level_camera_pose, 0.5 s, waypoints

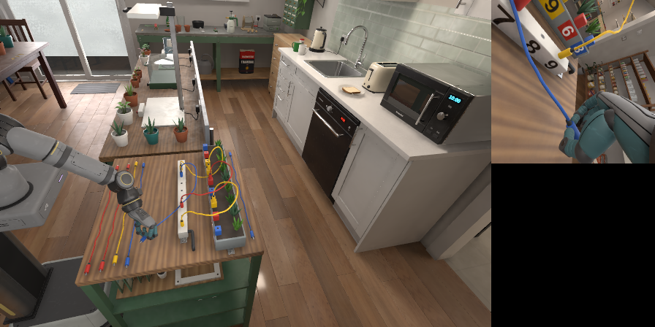R -303 749 486, -14 93 -34, 92 0 -38, 3, tips 15 27 90, 15 48 91, 6 37 56. Base. Camera 1595, 4 63 78, 100 -6 0
R424687371486593466592500462003t500500500i500500500m500500500 B500500500

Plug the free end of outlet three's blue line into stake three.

R433665403503600503592499460000t501506498i501493497m500500496
